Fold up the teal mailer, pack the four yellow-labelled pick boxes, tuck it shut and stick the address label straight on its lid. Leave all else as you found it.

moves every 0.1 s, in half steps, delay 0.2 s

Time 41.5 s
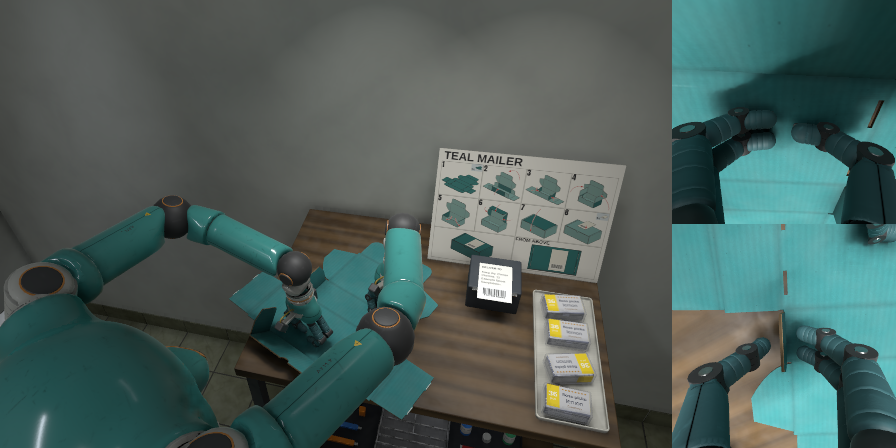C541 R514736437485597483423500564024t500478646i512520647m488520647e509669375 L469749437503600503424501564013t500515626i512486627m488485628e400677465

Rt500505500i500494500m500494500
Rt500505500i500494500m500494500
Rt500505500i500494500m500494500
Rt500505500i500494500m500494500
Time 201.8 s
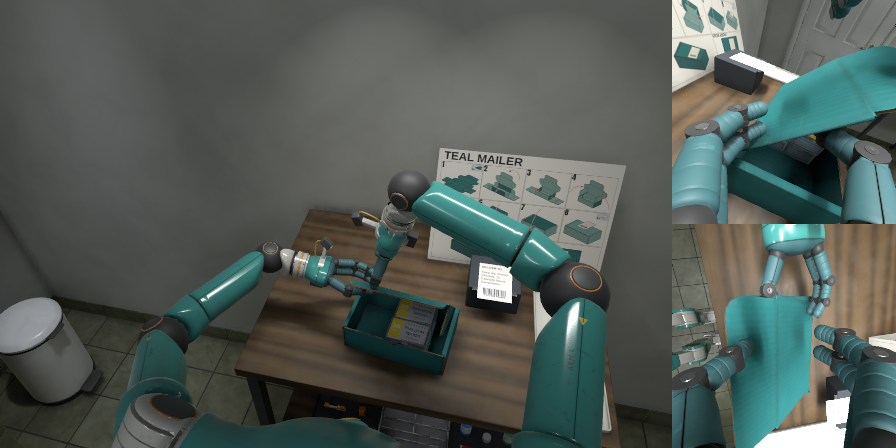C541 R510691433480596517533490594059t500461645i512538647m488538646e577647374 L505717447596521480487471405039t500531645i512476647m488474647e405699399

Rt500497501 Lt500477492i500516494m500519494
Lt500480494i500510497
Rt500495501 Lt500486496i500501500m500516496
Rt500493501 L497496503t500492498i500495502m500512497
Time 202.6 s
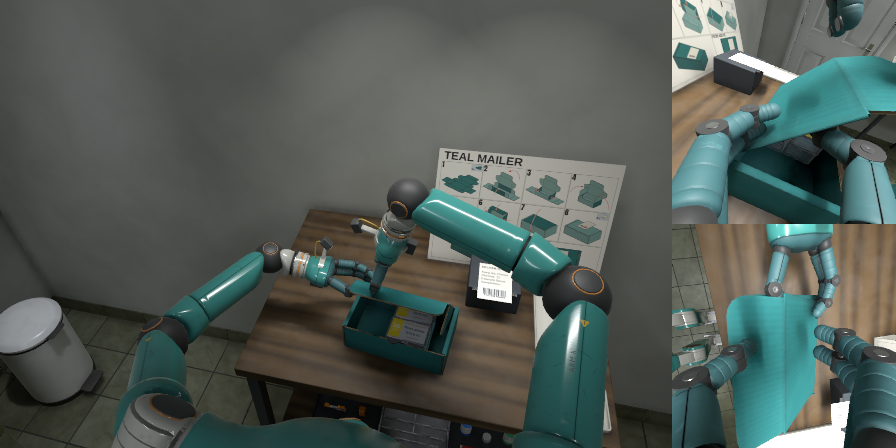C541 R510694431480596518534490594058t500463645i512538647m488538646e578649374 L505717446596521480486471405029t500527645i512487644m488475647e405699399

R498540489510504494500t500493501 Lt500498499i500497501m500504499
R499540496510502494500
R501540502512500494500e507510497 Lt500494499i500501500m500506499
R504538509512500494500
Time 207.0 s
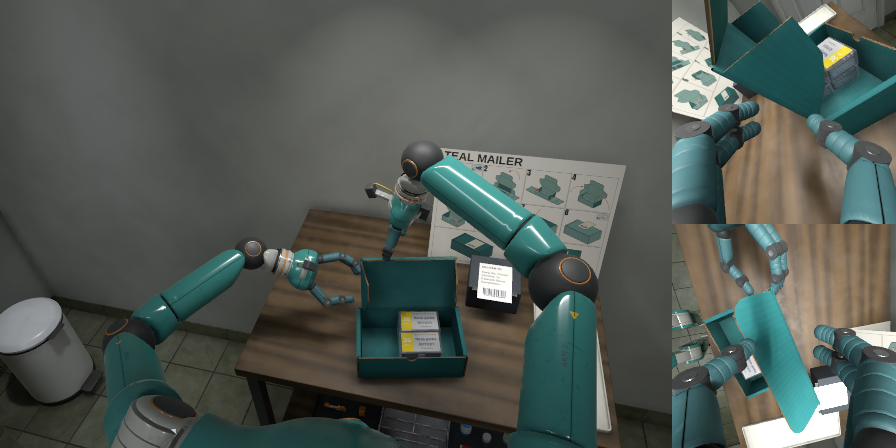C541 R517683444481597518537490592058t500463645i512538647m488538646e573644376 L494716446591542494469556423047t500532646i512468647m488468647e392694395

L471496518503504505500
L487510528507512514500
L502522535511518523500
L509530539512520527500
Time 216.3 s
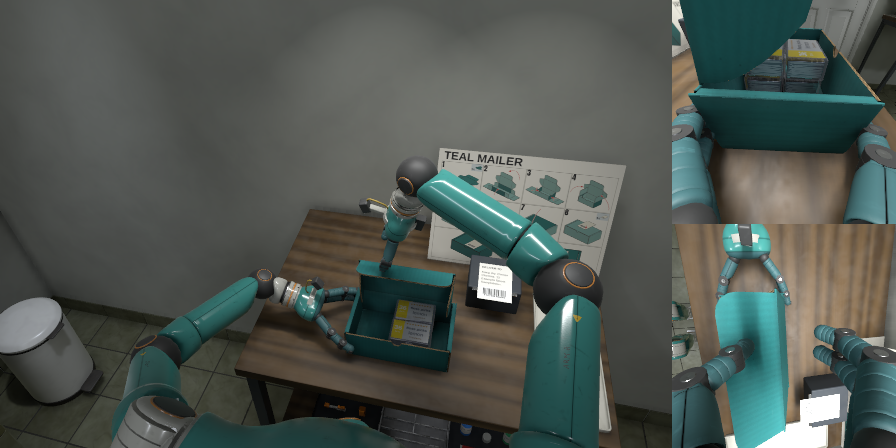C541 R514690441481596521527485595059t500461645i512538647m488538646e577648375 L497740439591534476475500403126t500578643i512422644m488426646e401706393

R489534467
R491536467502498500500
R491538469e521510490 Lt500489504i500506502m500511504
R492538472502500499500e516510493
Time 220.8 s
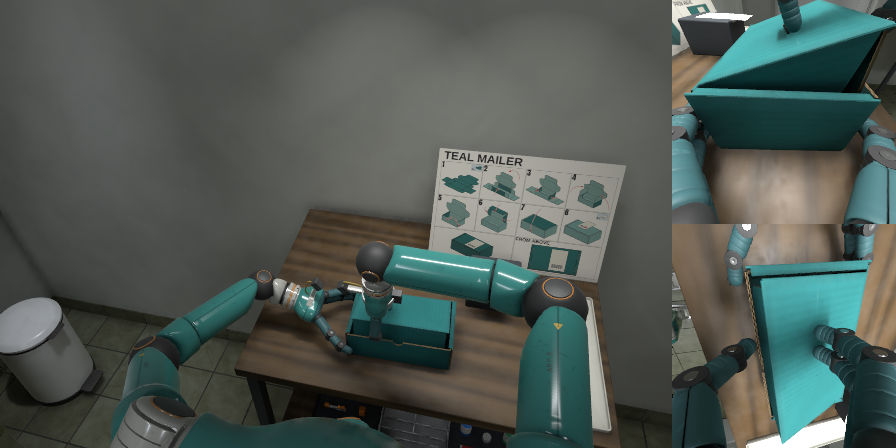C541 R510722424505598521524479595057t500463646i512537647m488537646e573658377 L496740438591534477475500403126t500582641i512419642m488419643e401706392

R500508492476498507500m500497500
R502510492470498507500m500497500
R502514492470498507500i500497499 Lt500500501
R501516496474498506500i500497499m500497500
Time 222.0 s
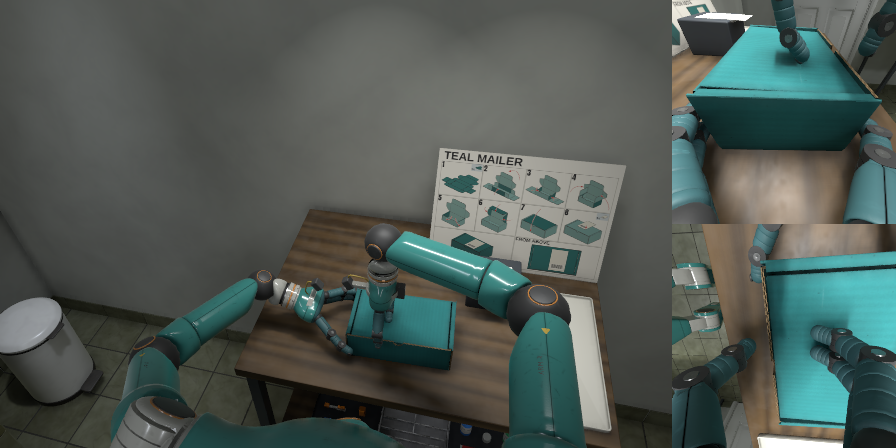C541 R510726421498600491523509597055t500463646i512534646m488535646e569663378 L496740438591534477475500403126t500582642i512419642m488419643e401706392

R505490497498500500500t500512500i500489501m500488501 L473496510
R509468498502500499500t500512499 L451492517501500502500t500494503i500502502m500504503
R520452501511500496500t500507498i500494499m500495499 L448486519505502503500t500487504i500510504m500512504e472476504
R531454499519500496500t500515496i500488497m500489497e540462487 L458482515511504505500i500511504m500513504e476472507
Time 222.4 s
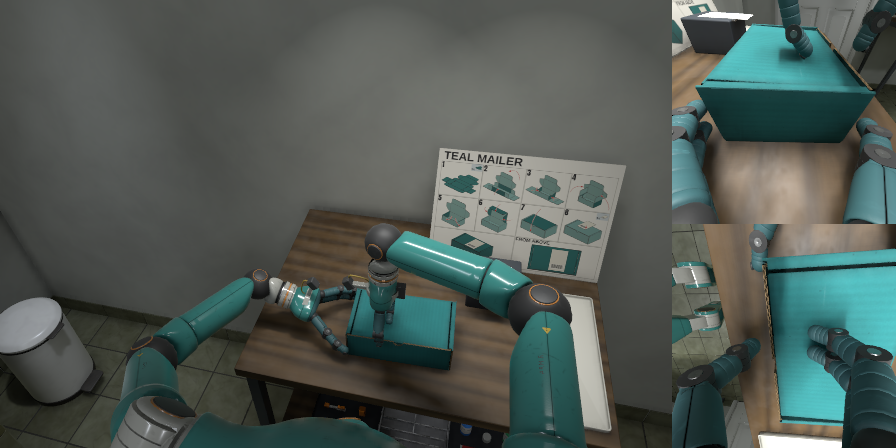C541 R511723421498600492523508597037t500472646i512527647m488526647e570661378 L491739440591534477475500403126t500581642i512419643m488419643e398705392

R543468500526500494500t500502500i500497499m500497499 L469478509516506510500i500511503m500512502
R551476500533502491500t500507498i500493498m500492498 L477468509522508513500i500511501m500512500
R556482499535502492500t500495502i500503501m500503501 L480470508524508514500t500499500i500513500m500512500
R556482499535500492500 L480472506524508514500t500496500i500512500m500511500
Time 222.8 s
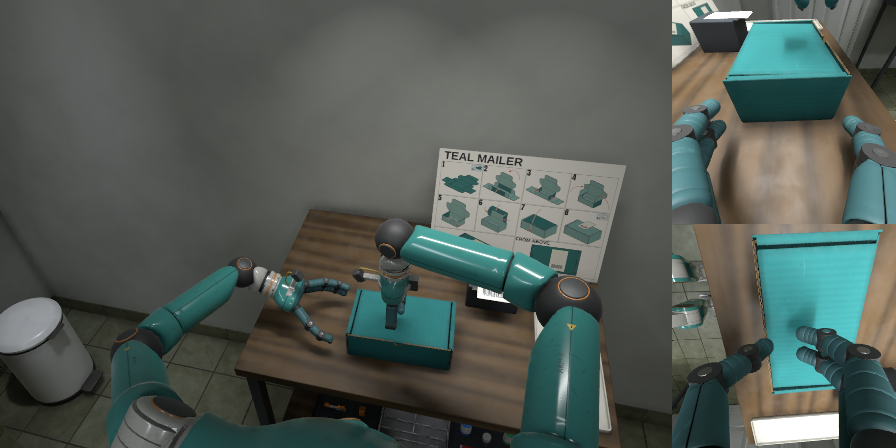C541 R518715422502600508523491597023t500480644i512520645m488520645e577656375 L484735442588541478472508404121t500570646i512431647m488433647e394700393

R556484499535500490500 L480472506525510514500t500490500i500512500m500512500
R555486501535502490500i500502501m500502501 L482472506524510514500t500490500i500512500m500512500
R557494501533502491500 L488476507522512513500t500490500i500512500m500512500
R557502501535500492500 L494478509520514513500t500492500i500512500m500512500
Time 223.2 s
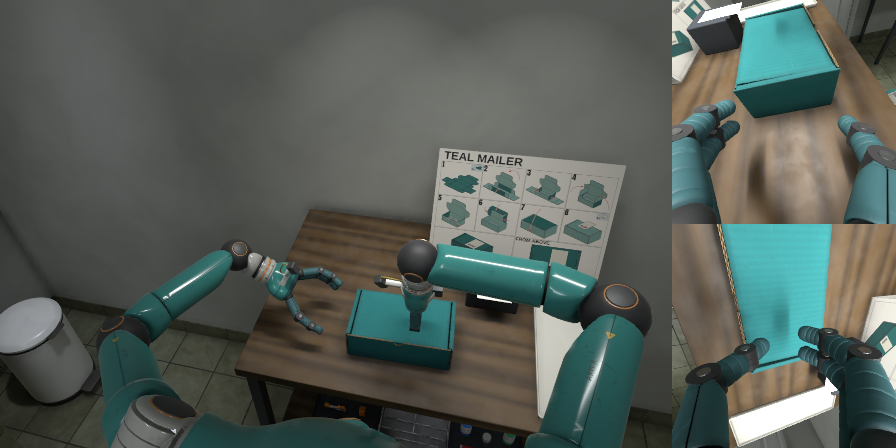C541 R531712422509593535522464591029t500476645i512522646m488522646e590652368 L479729444582554481464522409099t500563646i512446647m488448647e390692394

R558510499535500490500e544506461 L498480510518514510500t500492499i500512500m500512500
R556510499535502490500 L500480508518514510500t500491499i500512500m500512500
R555510501535502492500 L500482508518514512500t500490500i500512500m500512500
R555512501535502492500 L500484508518514512500t500489500i500512500m500512500
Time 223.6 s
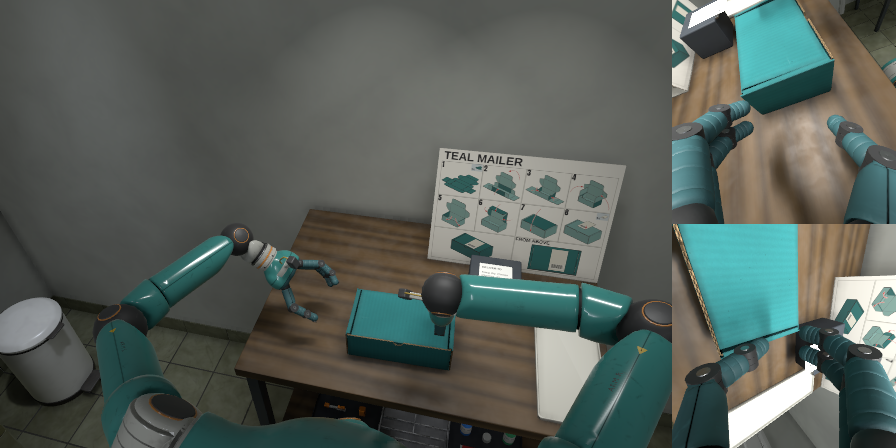C541 R545712423516578561519437575030t500476645i512523647m488523647e603653357 L478724446574565482452532419071t500551645i512462647m488464647e390685397

R557512501535500490500 L502482509518514512500t500490500i500512500m500512500
R557512501535500490500 L500482508518516512500t500488500i500512500m500512500
R555510501537500490500e530528460 L500482508518516512500t500488500i500505500m500505500
R555510501537502490500 L500482508518514512500t500488500i500505500m500505500
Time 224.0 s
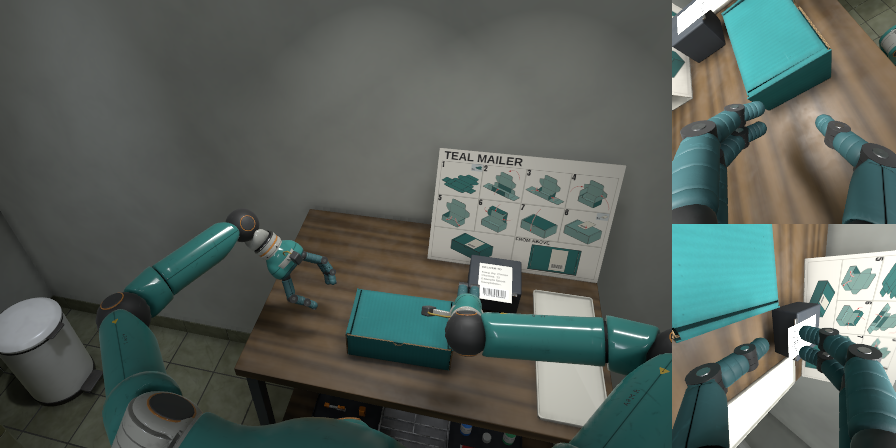C541 R558714424521558578515419556030t500476645i512523647m488523647e611659348 L478720448565574483440537430044t500538645i512476647m488478647e393680400

R557512503535502490500 L500480508518514510500t500488500i500504500
R553512502533500491500 L500482508518514510500t500488500
R533506501522500495500 L501490506511510507500t500495498i500506498m500505498
R510502500 Lt500497500i500501500m500500499
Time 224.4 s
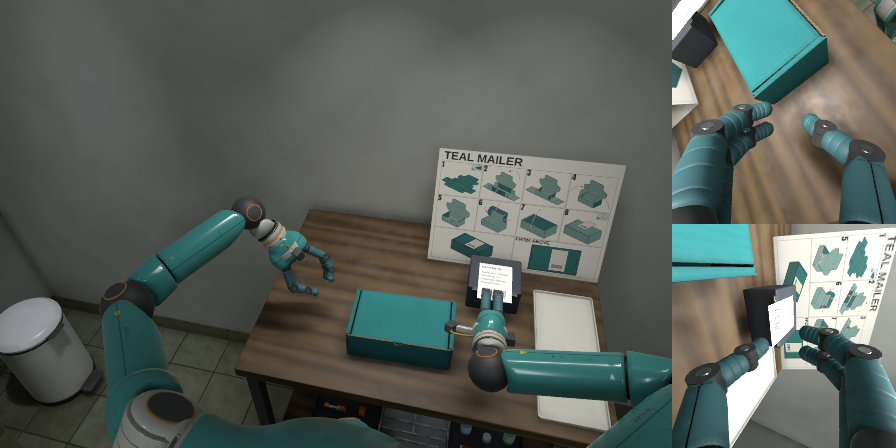C541 R568716424525537589510407536030t500476645i512523647m488523647e615664342 L478717450558580486430540440026t500525646i512481647m488482647e394677402

Lt500496499i500503499m500503499
Lt500489497i500507498m500507498
R500502500 L502500499501500502500t500499500i500501500m500500501
R504516509 L508498502508510508500t500502501i500497501m500496501
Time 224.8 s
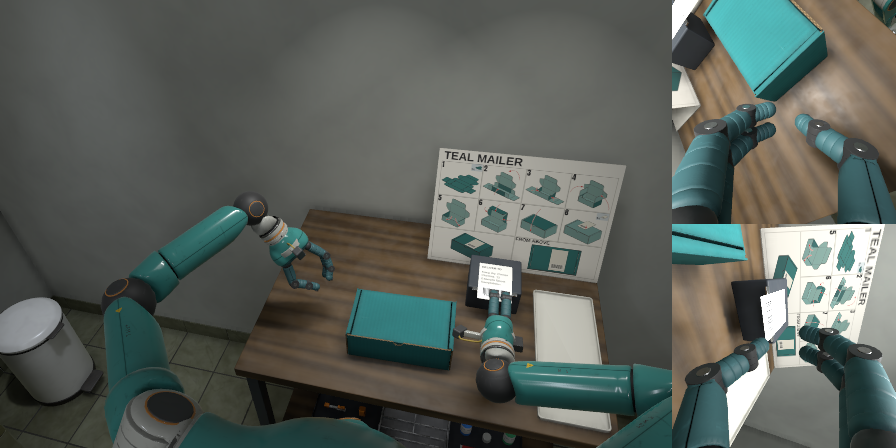C541 R571716424525531592509405530030t500476645i512523647m488523647e617667339 L477716450556582487428541444017t500519645i512485646m488485646e395675403

R506530518 L513496507513520513500
R507538522e491516512 L516496510517522516500m500497501
R509536525e491514512 L516494510518522519500
R509534525e491516510 L514494509516522518500
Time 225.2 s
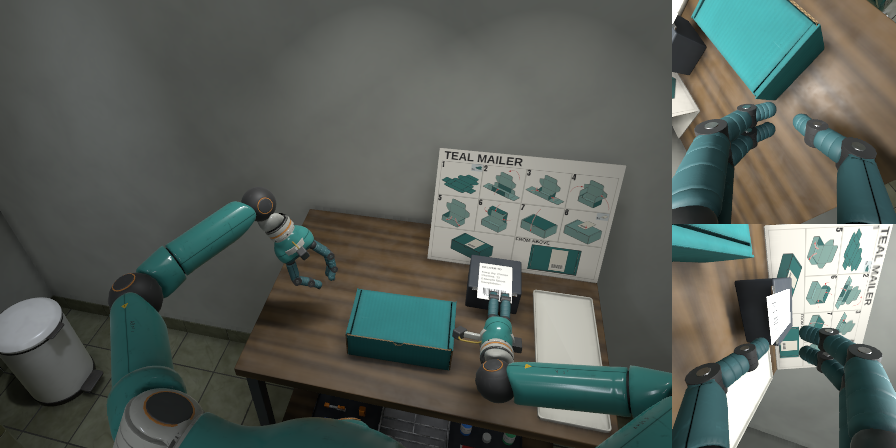C541 R572720427526531592509405530030t500476645i512523647m488523647e616669340 L479716451549586488420539454018t500518645i512484646m488483646e398674405

R507534524e491518510 L513496507513520515500
R508526528e491514512 L509498504508512508500
R509518531500498500500e493508513 L503500503505506505500
R508508527e494504509 L508500502506512508500
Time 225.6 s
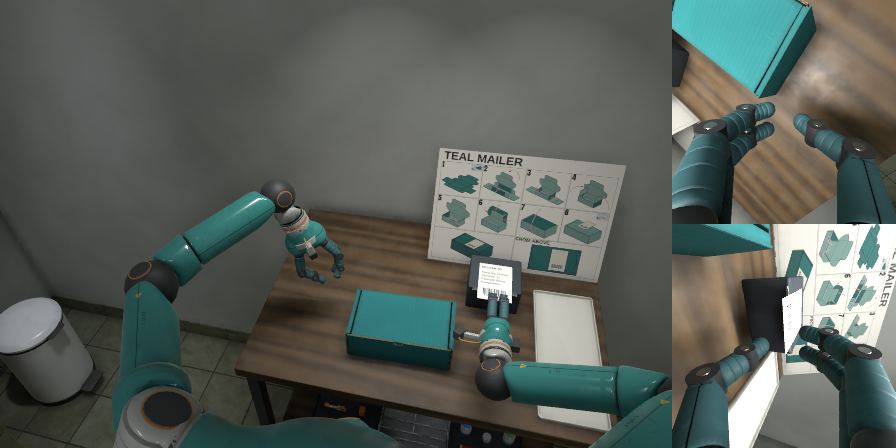C541 R574728432526531592509405530030t500476645i512523647m488523647e614673342 L482715453537593491410533471018t500518645i512483646m488483647e406670408

R505502522 L514498503511522515500
R504498517 L516496504512526519500
R505502515 L516502504512526519500
R504500517 L513500505512526519500
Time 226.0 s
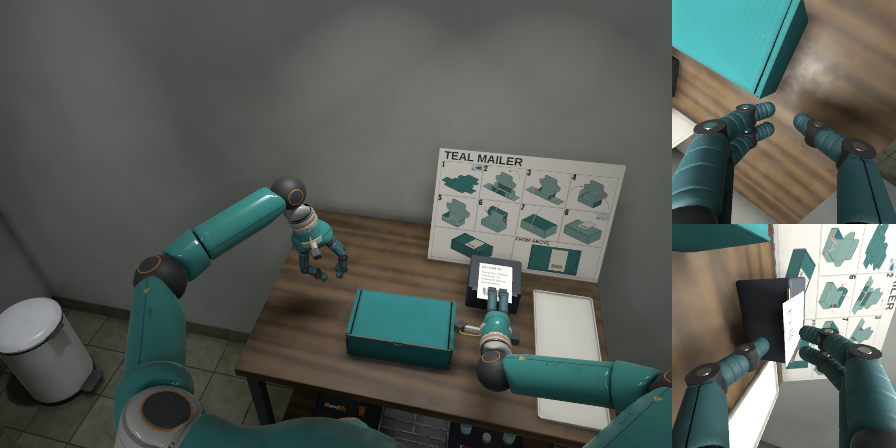C541 R575729438525531592508405530030t500476645i512523647m488523647e613674344 L484714454528596493405527484018t500518645i512483646m488483647e410668410

R505500515 L513498505510524519500
R504500509 L510500502506514512500
hold
L498500500502500500500
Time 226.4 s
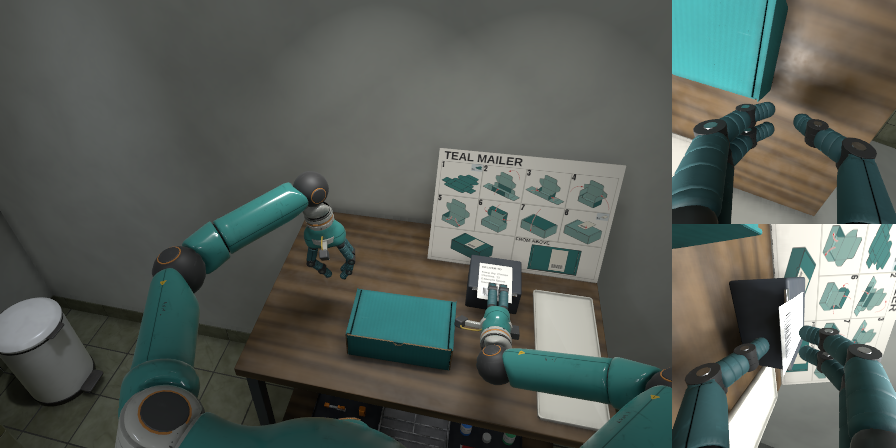C541 R576729441525531592508405530030t500476645i512523647m488523647e612674346 L487715455514599496401514504018t500518645i512483646m488483647e420665412

Rt500504500i500496500m500496500
Rt500505500i500495500m500495500 L500500500
Rt500505500i500495500m500495500
Rt500505500i500495500m500495500
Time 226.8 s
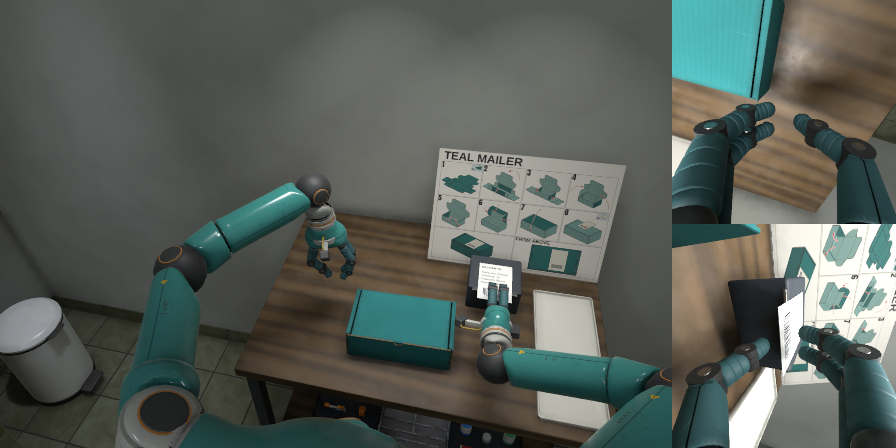C541 R576729441525531592508405530024t500479645i512520647m488520647e612674346 L486715455513599497401513504018t500518645i512483646m488483647e419665412

Rt500505500i500495500m500495500
Rt500505500i500495500m500495500
Rt500505500i500495500m500495500
Rt500505500i500495500m500495500
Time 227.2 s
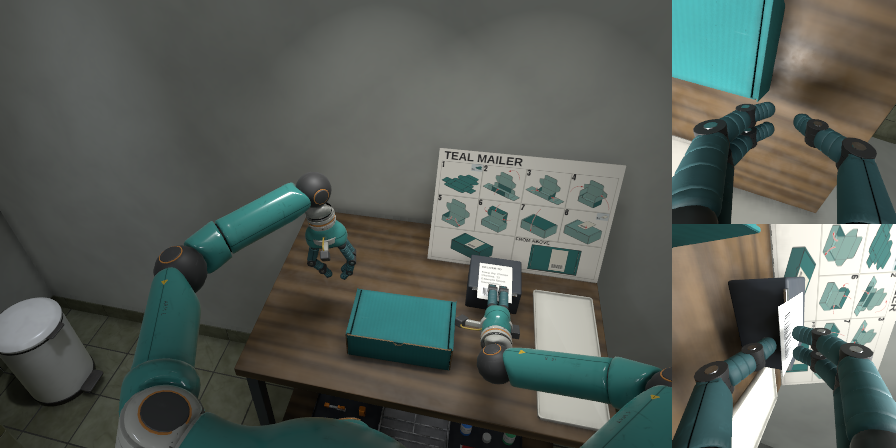C541 R576729441525531592508405530014t500484645i512516647m488515647e612674346 L486715455513599497401513504018t500518645i512483646m488483647e419665412

Rt500505500i500495500m500495500
Rt500505500i500494500m500495500
Rt500505500i500494500m500495500
Rt500501500i500499500m500499500
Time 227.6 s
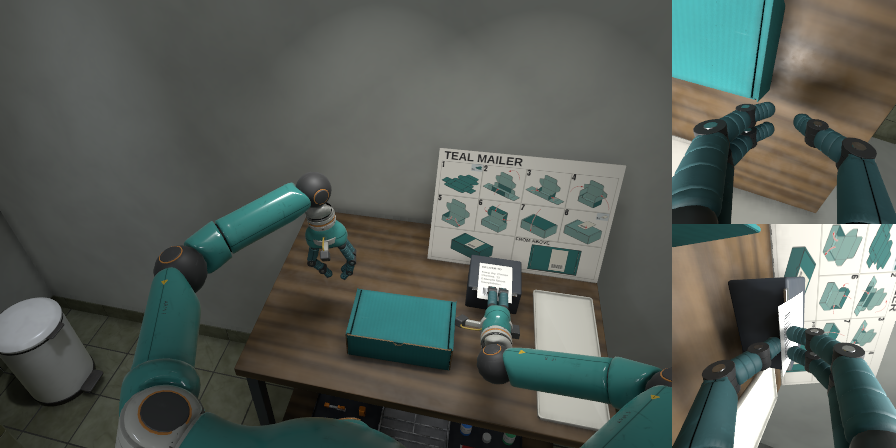C541 R576729441525531592508405530003t500490645i512510647m488510647e612674346 L486715455513599497401513504018t500518645i512483646m488483647e419665412

Rt500504498i500496498m500497498
Rt500508496i500494497m500494497
Rt500510495i500492496m500492496
hold
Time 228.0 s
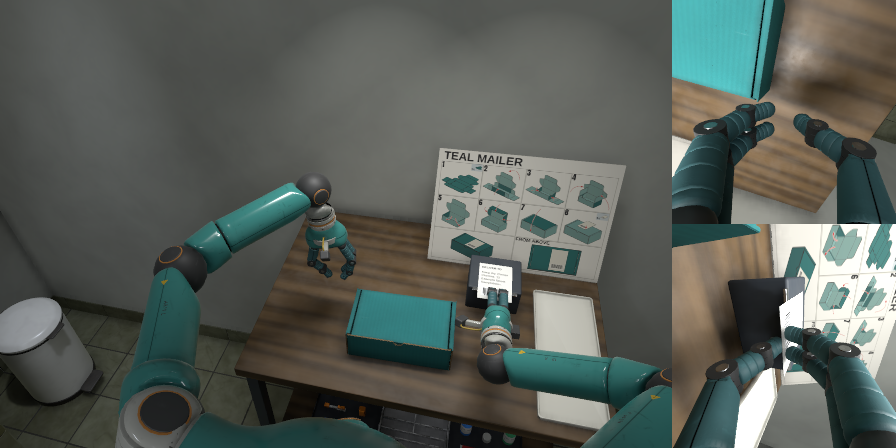C541 R576729441525531592508405530000t500492645i512508647m488508647e612674346 L486715455513599497401513504018t500518645i512483646m488483647e419665412

Rt500510495i500491496
Rm500492497
hold
Rt500509496
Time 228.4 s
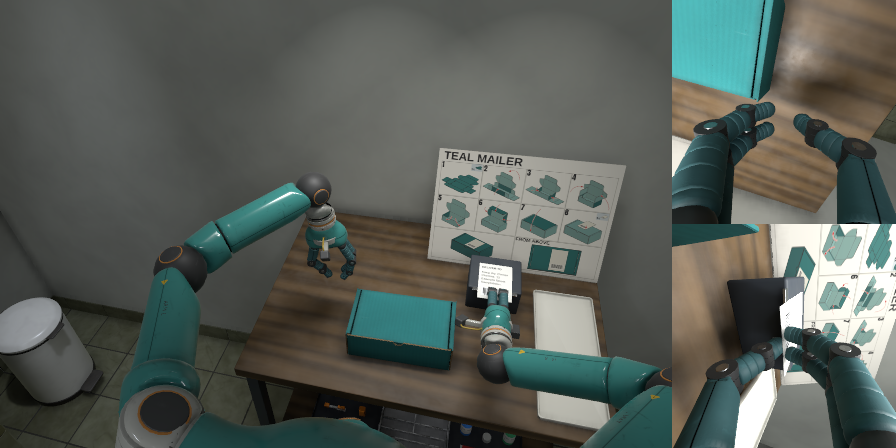C541 R576729442525531592508405530000t500493645i512507647m488507646e612674346 L486715455513599497401513504018t500518645i512483646m488483647e419665412

hold
hold
R499490498
R499480496502500499500
R496472489507500497500
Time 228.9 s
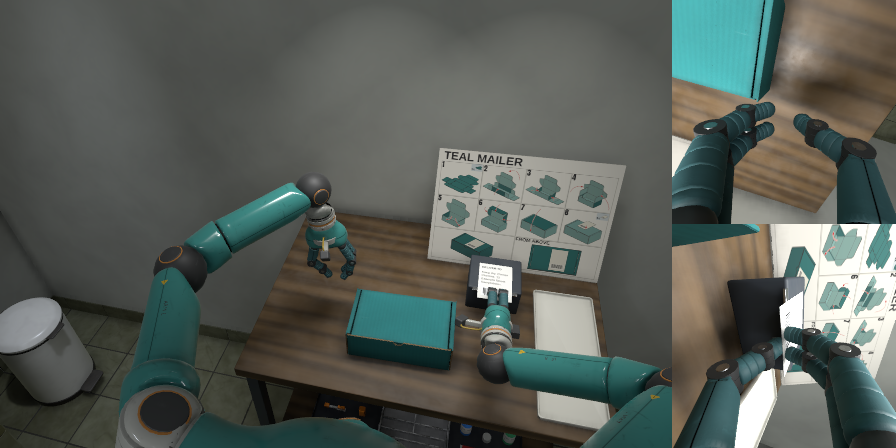C541 R576729442525531592508405530000t500493645i512507646m488507646e612674345 L486715455513599497401513504018t500518645i512483646m488483647e419665412

R494466482509500498500e508486494
R495462478509500498500
R493462476511500496500
R493460468513500497500
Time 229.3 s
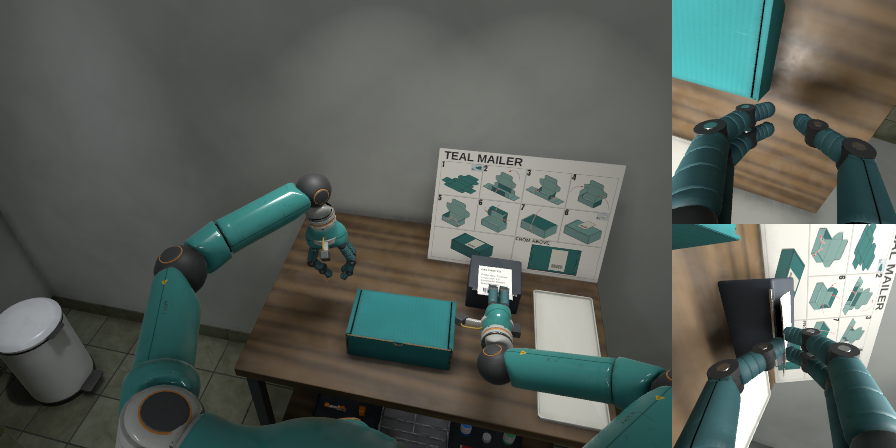C541 R576724439525527593507404526000t500494644i512507646m488507646e613673344 L486715455513599497401513504018t500518645i512483646m488483647e419665412

R490460463513500497500
R493474476
R497492493
hold
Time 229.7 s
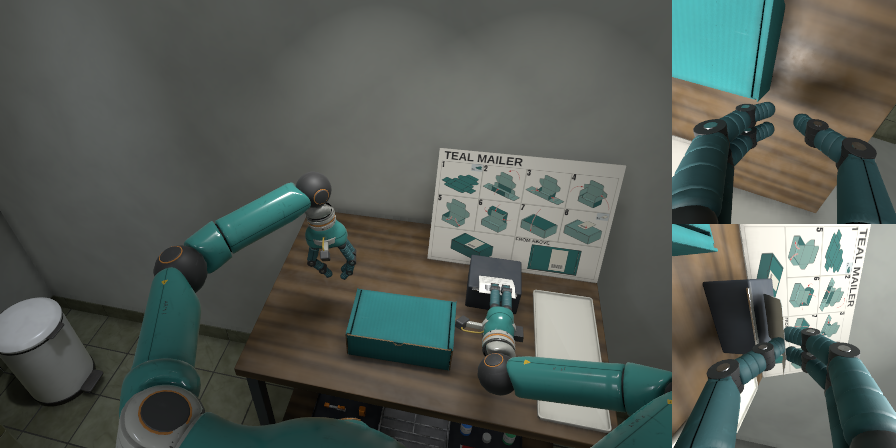C541 R574715433526519595505402518000t500494644i512507646m488507646e615671341 L486715455513599497401514504018t500518645i512483646m488483647e419665412

hold
R462490487504498499500e488506518
R424484472507494497500e478516532
R413490459507496497500e471530534
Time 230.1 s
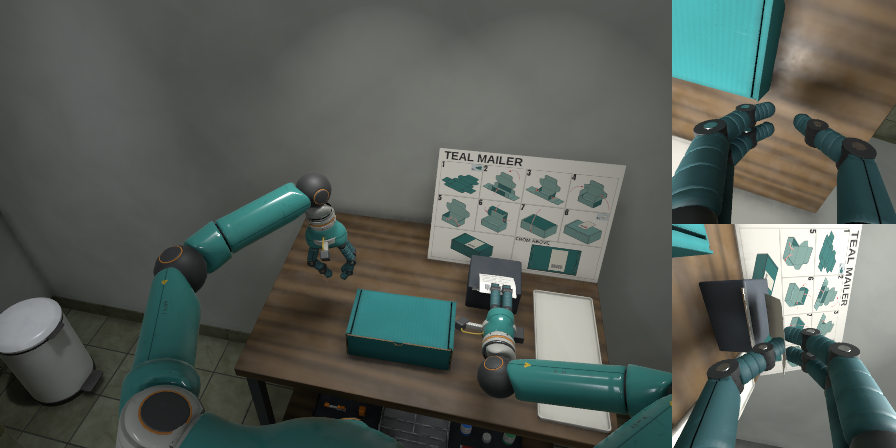C541 R574714432526518595505402517000t500494644i512507646m488507646e616671340 L486715455513599497401513504018t500518645i512483646m488483647e419665412

R419502450506498499500e465544535
R422508449506500499500e461550536 L502498500500502500500
R423514453e452556540 L505502497500504502500
R421508478e444546545 L514500493503508505500
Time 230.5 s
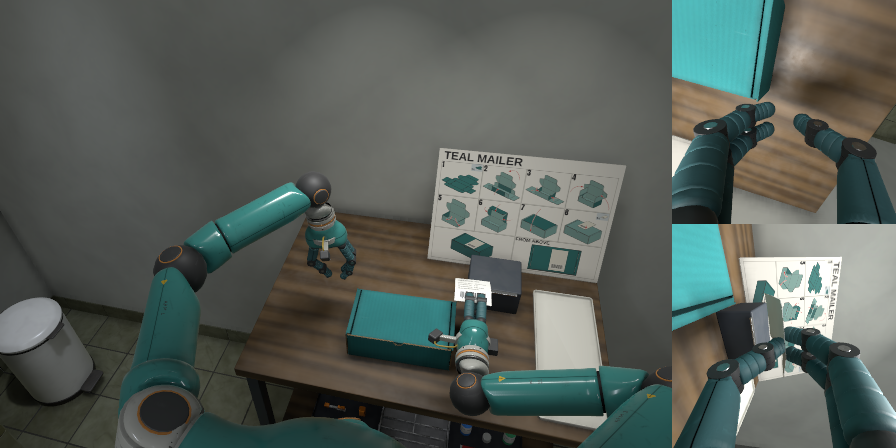C541 R555712422523512597503401512000t500494644i512507646m488507646e608680349 L486715455513599497401514504018t500518645i512483646m488483647e420665412

R422510500e435538549 L523502489506512510500
R421508512498500500500e431532548 L527500488508514510500
R421510514e428530543 L530504486507514512500
R421510514498500501500e427528539 L528502486506514512500
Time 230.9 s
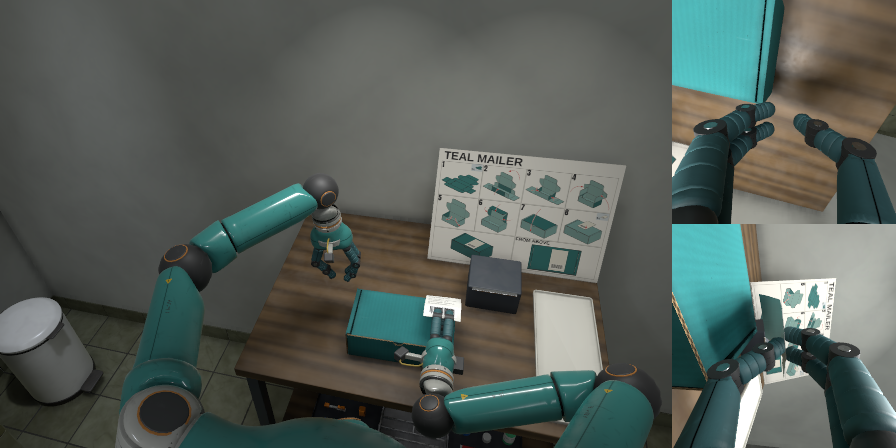C541 R540714418523511597503401511000t500494644i512507646m488507646e598687357 L489715453510600499401510510018t500518645i512483646m488483647e423664412

R427506514496500501500e433524534 L525500487506514510500
R453504508e459514519 L516502491
L507500497501502502500
hold
